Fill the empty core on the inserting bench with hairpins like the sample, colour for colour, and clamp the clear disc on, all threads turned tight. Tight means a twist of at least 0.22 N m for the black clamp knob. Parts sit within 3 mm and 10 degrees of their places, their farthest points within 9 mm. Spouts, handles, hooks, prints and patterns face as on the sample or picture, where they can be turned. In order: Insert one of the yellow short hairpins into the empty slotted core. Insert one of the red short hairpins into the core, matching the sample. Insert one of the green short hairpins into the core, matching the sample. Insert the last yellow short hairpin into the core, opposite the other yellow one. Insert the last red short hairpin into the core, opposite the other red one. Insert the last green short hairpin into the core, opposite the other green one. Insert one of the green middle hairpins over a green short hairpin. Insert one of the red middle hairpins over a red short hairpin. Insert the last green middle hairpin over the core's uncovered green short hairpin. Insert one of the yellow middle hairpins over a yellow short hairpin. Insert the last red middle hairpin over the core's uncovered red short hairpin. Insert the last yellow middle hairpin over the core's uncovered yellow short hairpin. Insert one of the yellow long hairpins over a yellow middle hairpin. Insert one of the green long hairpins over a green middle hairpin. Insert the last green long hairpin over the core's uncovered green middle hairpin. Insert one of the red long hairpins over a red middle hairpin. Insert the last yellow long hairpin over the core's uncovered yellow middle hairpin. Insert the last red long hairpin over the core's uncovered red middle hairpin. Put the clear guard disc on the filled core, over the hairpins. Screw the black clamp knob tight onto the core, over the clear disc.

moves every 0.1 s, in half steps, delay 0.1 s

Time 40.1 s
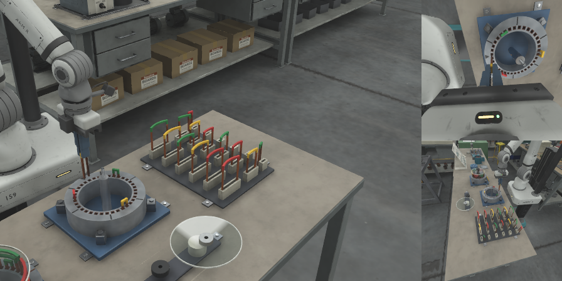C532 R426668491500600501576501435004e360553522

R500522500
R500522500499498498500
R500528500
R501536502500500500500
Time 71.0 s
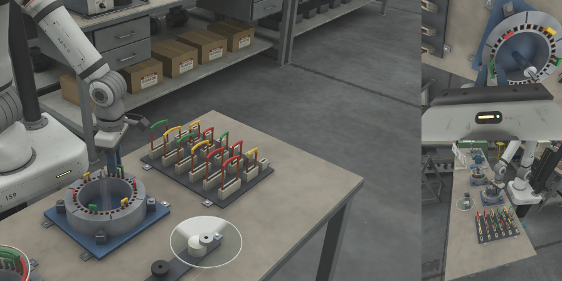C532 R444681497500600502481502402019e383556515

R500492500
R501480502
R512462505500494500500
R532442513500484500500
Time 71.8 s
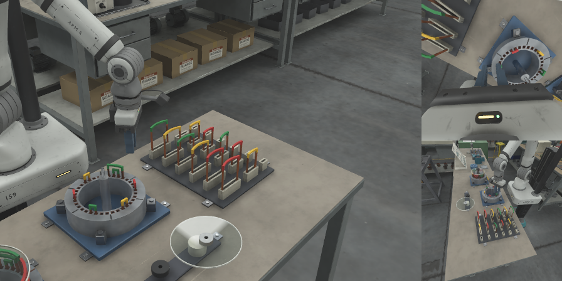C532 R457668502500600502500502400019e382556517

R604492541500460497500
R604498541500460497500
R604502541499462498500
R604506543500462500500
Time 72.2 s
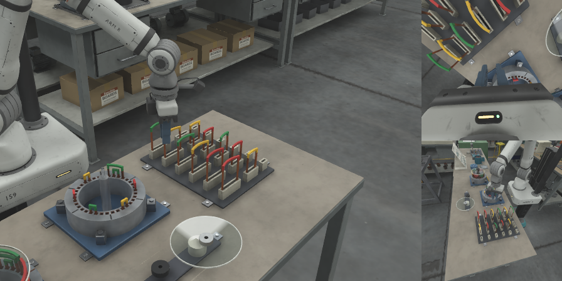C532 R478666510500600502528502404019e397560518

R604508543502462499500
R604508541500462497500
R603508539499462498500
R603510542499460498500
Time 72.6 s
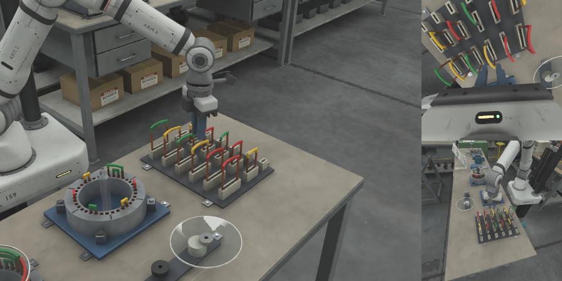C532 R500667519500600501553501415019e414569521

R600512539500464497500
R593516537500468497500
R574518529499476498500
R549518521499486498500
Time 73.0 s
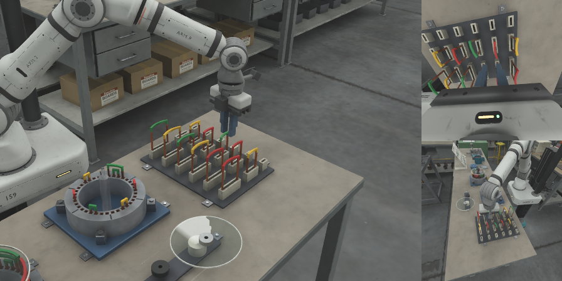C532 R520670527500600501573500431019e430581524

R525512511
hold
R502502499
hold
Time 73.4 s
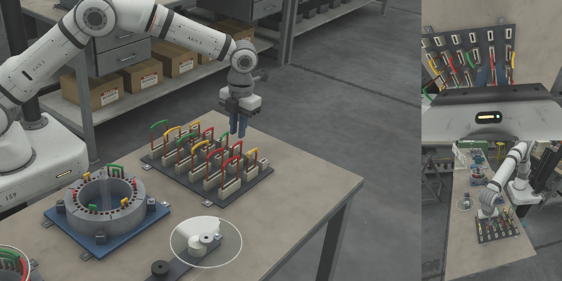C532 R525672529500600500575500434019e436587526

hold
R500506500
R500516500
R498530501500498500500
R497536500
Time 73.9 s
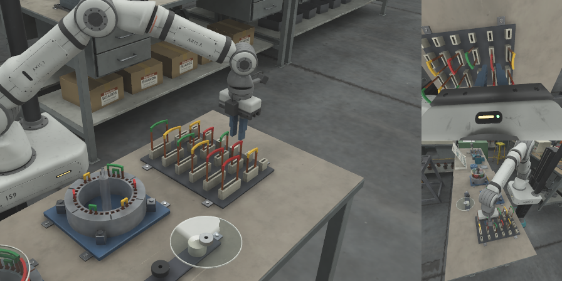C532 R525674529501600500575500434019e436588526

R497532500
R500524500500500500481
R500514500
R500508500
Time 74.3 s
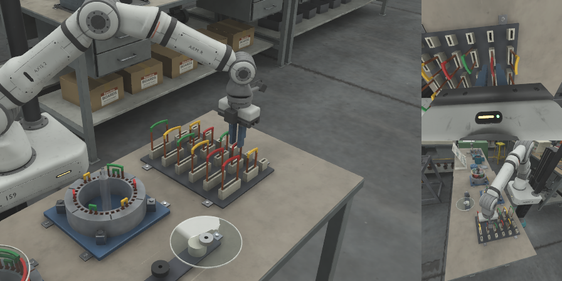C532 R525681529501600500576500435013e438589526

hold
hold
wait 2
R500488500
R500470500
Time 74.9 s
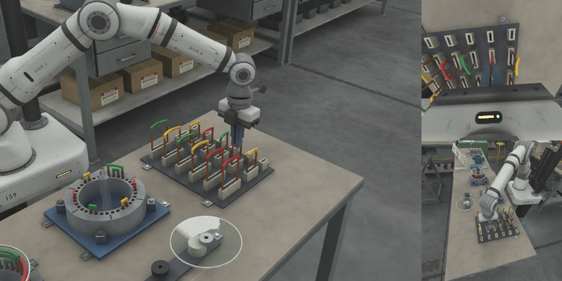C532 R525681529501600500576500435004e438590526

R500438500
R499416498500502500500
R495412497500514500500
R488422492500528500500
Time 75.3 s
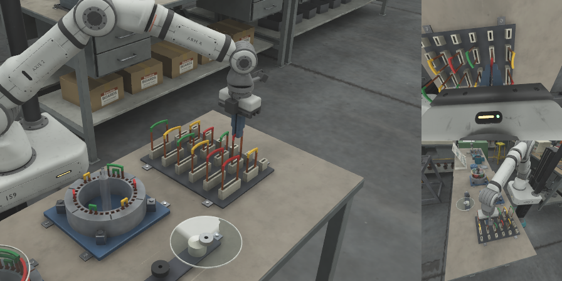C532 R524670529501600500575500434004e435586526

R483438488501536502500
R476448484500540500500
R471458480500540500500
R464464478500538500500
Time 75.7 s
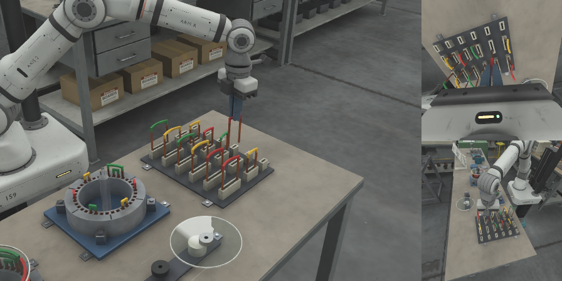C532 R521657526500600500558500419004e430581524

R461472475500538500500
R458478472500540500500
R454482470500540500500
R454486470500538500500
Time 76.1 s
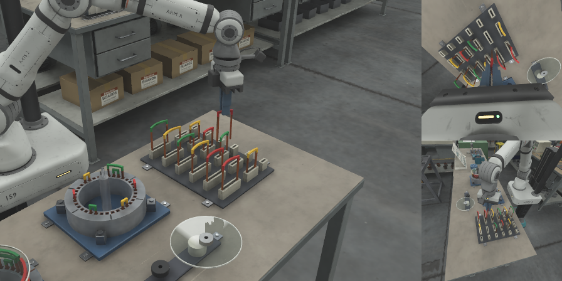C532 R513651521501600500533500406004e422574522

R454490470500538500500
R453494469501538502500
R453496469501538502500
R453498469500538500500
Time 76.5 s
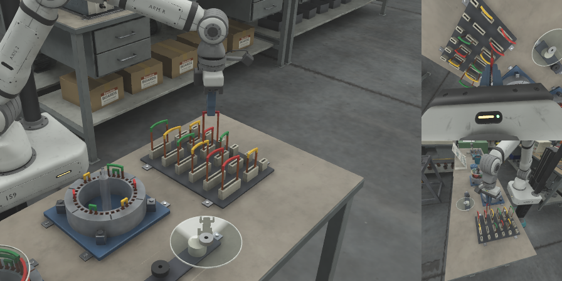C532 R504649515501600501506501400004e414568520

R454502470498540501500
R454504470498540501500
R453504469500538500500
R453504469500538500500
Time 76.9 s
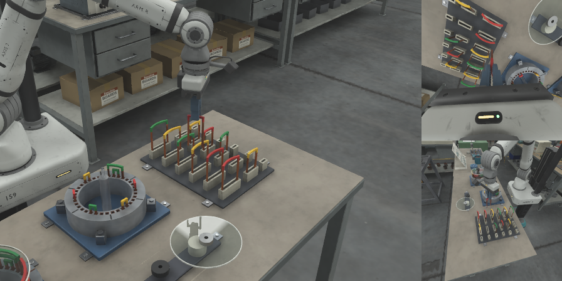C532 R494649509501600500478500403004e406564518

R453506469500538500500
R456506469500538500500
R454506470500540500500
R453506469500540500500
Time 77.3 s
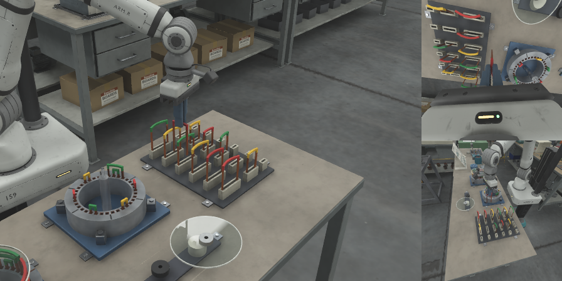C532 R486650503501600500455501411004e398561516

R454508470500538500500
R453508469500538500500
R453508469498538501500
R454508470498540501500
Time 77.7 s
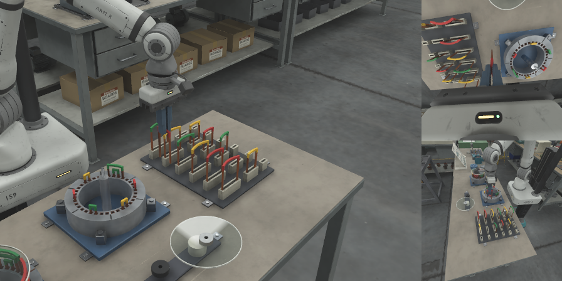C532 R475652496501600501430501429004e391558515

R454508470501540502500
R454510470500538500500
R453512469500536500500
R456514472500532500500
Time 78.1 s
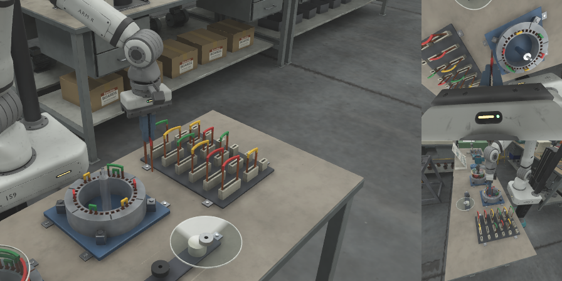C532 R466654490501600501413501452004e385557515

R464516475500522500500
R475516482498510501500
R488512492498504501500
R497504497
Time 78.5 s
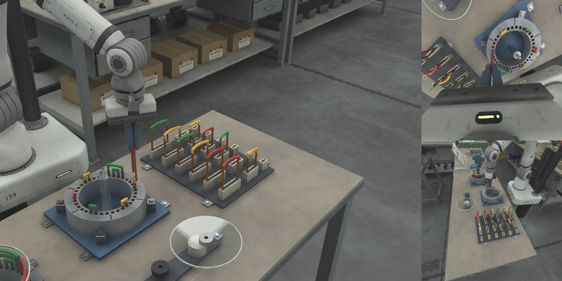C532 R458657485501600500406501466004e382556514

hold
hold
R500512500
R500526500503498500500
R500536500
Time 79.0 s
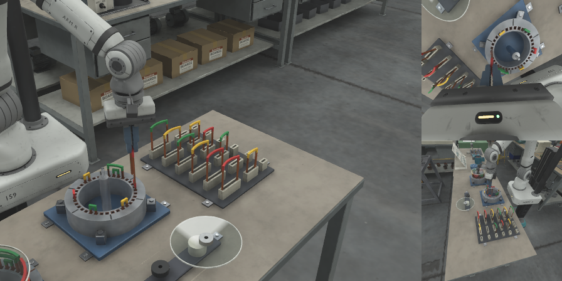C532 R458659485501600500406501467004e382556514

R500538500
R498534501
R500528500
R500528500
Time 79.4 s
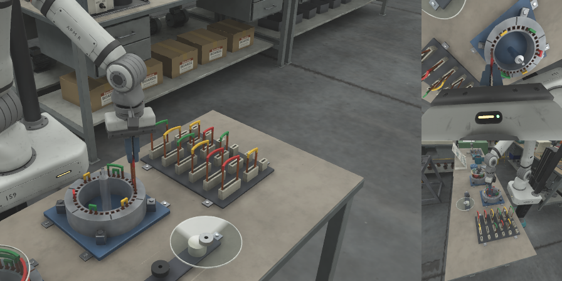C532 R458666485501600501406501467004e386557512

R500532500
R500546500
R500556500
R500554500
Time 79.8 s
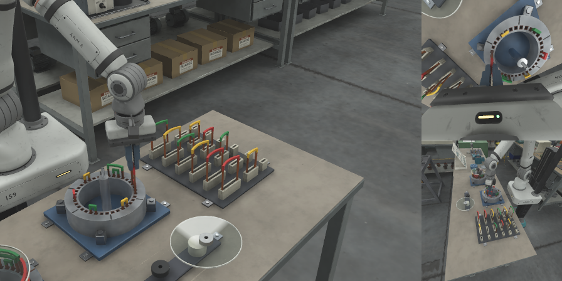C532 R458672485501600501406501467004e389558511

R500544500
R499526498500500500500
hold
hold
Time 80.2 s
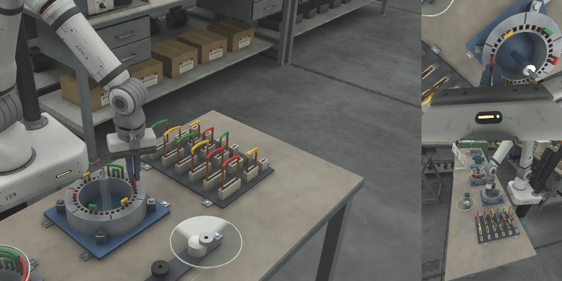C532 R458680485501600501406501467004e394560509

R500508500500500500515
hold
hold
hold
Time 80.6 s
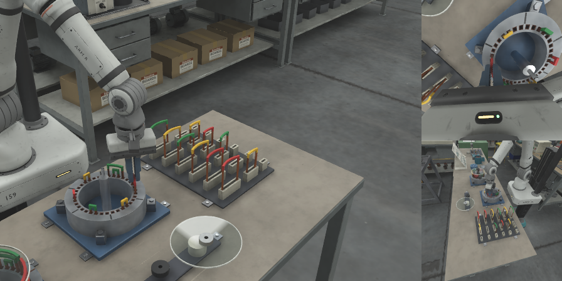C532 R458681485501600501406501467010e394560509

hold
hold
R500492500
R500478500
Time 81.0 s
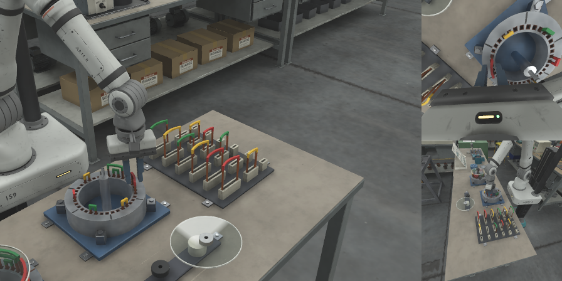C532 R458681485501600501406501467019e394560509

R512462511500506500500
R533450533500516500500
R556450555500526500500
R572462570500532500500
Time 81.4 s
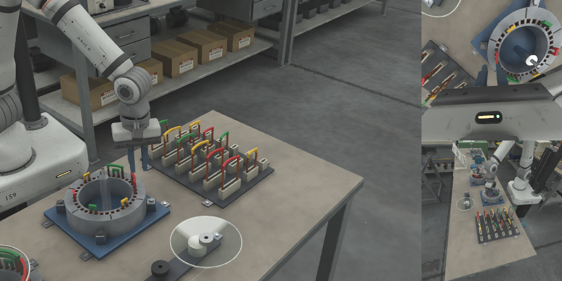C532 R462673489501600501404501474019e392559511

R580478577500536500500
R584488579500538500500
R584494581500538500500
R584498581500538500500
